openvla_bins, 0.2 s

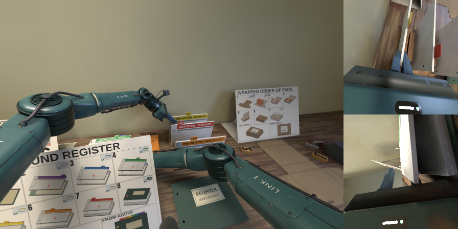R -314 179 547, -92 -6 39, 17 84 52, 37. L 11 31 615, 69 54 48, 16 53 -83, 5. Base. Camera 494, 0 -84 -54

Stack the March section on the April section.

128 128 128 128 128 128 99 128 128 128 128 128 128 0 128 128 128
